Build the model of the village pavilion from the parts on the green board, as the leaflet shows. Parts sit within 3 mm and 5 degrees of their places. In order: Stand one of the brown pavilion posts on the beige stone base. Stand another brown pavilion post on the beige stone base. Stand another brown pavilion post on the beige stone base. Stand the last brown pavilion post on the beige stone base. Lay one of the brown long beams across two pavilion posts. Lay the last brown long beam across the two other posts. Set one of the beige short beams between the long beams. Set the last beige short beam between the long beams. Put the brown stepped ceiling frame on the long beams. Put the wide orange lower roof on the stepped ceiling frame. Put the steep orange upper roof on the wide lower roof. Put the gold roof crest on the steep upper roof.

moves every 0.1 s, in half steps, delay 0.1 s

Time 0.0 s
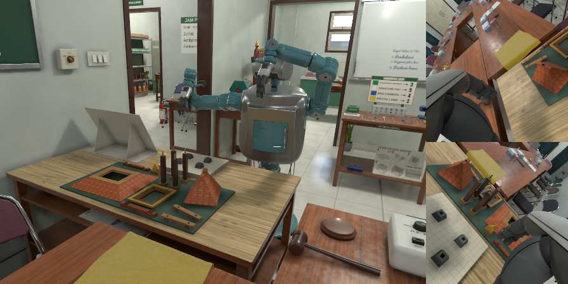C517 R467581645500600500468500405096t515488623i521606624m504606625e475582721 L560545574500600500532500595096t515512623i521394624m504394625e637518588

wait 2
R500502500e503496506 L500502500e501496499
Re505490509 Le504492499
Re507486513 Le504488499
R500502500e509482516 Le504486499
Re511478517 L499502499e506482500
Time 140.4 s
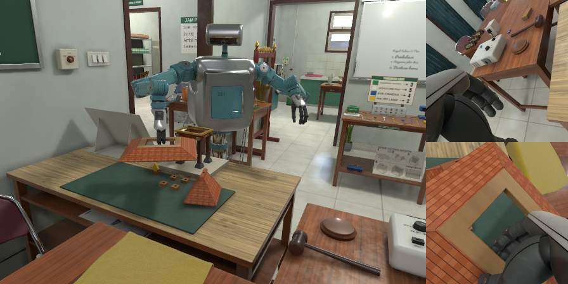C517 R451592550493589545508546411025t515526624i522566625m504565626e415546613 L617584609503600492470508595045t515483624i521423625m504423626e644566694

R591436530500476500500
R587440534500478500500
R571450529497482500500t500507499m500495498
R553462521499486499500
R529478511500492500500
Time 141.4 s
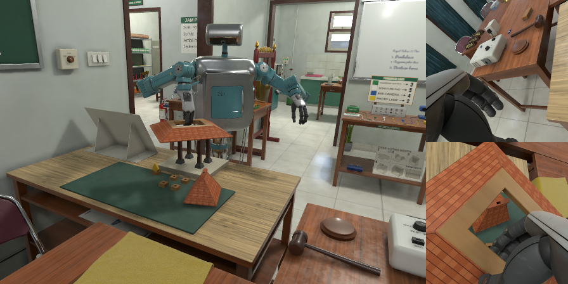C517 R475576559483589542527545415025t514526624i522565625m504565626e424544605 L617584609503600492470508595045t515483624i521423625m504423626e644566694

B501514485
B502523475
B502532465
Rt502507499i499494499 B503540455
R501498501 B504547447
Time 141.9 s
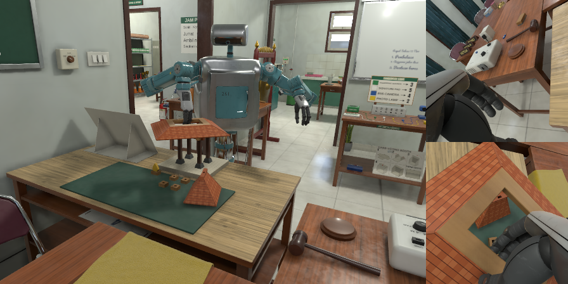C517 R473576566488589543519545413025t514526624i522565625m504565626e427544614 L619584603502600492479508597045t515483624i521423625m504423626e652566687

B506554440
B507559434
B507562430
B507565427
B507566426
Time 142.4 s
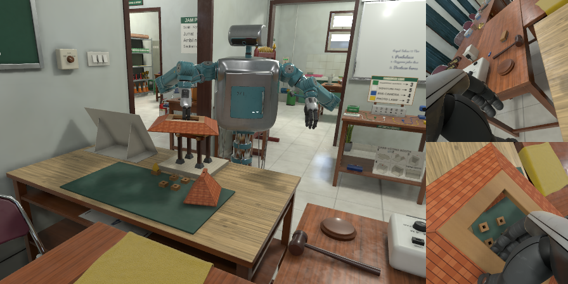C517 R474576586499589545497545411025t515526624i521566626m504565626e440544642 L625584585500600492503508600045t515483624i521423625m504423626e676566660

B508566426
B508565427
B507562429
B506558434
B505553440
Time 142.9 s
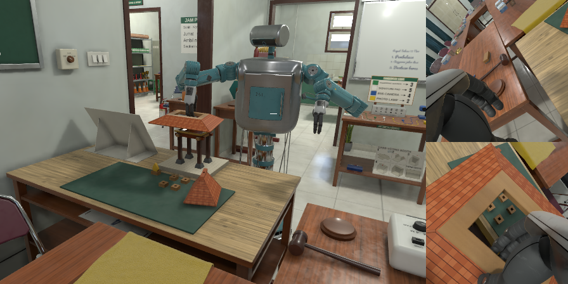C517 R481576607511589544472545415025t515526624i521566626m504565626e463544671 L625584564497600492531508595045t515483624i521423625m504423626e695566621

B505547447
B504540456
B502532465
B501523474
B501513484
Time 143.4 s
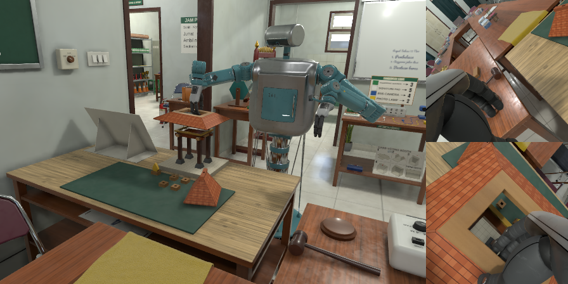C517 R488576619519589541458545421025t515526624i521566626m504565626e484544686 L622585551496600493547508588045t515483624i521423625m504423626e702566593

B500505494
hold
hold
Rt500507498
hold
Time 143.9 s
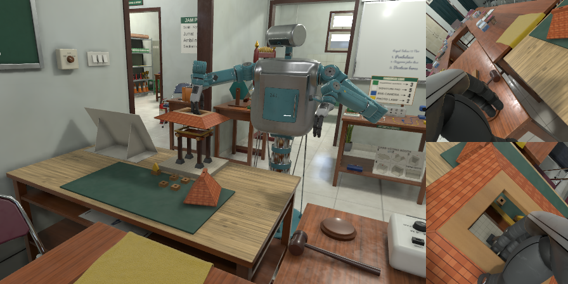C517 R488576620520589541456545422025t515526624i521566626m504565626e487544688 L621584550496600493549508587045t515483624i521423625m504423626e702566589

hold
hold
R500516500497500500500
R501534499497500497500
R501548499496500496500
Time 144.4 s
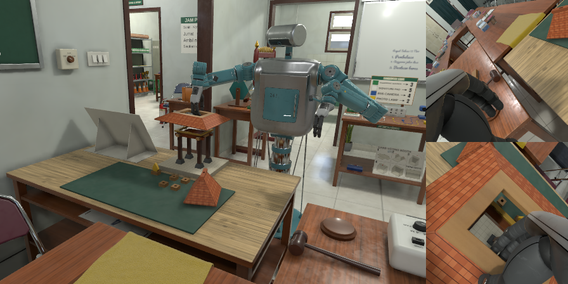C517 R488578620520589540457545422025t515526624i521566626m504565626e487545689 L622584550496600493549508587045t515483624i521423625m504423626e702566589

R501554499494500497500
R503550500496500498500
R500540500
R500522500
R500508500
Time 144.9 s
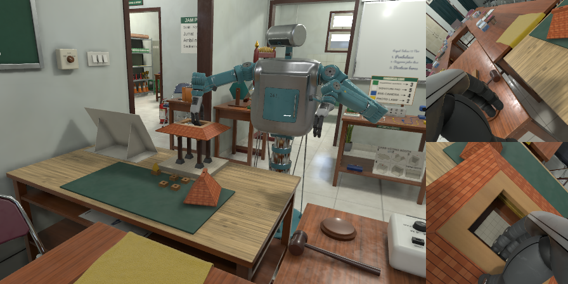C517 R489591620522590539458545421025t515526624i521566626m504565626e488550692 L622584550496600493549508587045t515483624i521423625m504423626e702566589

hold
hold
R499498499503500497500
R500498497506500495500
R500498497509500495500
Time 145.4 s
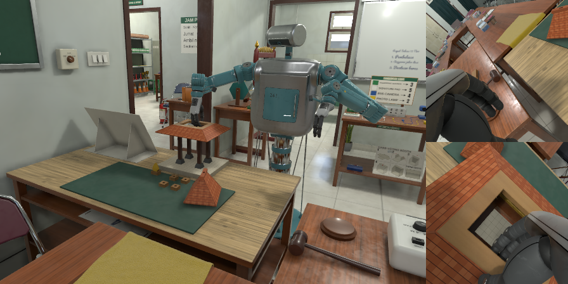C517 R489591620524589540458546422025t515526624i521566626m504565626e488550691 L622584550496600493549508587045t515483624i521423625m504423626e702566589

R500498497509500495500
R499500499510502493500
R500502497509500495500
R499508499506500497500
R499510499
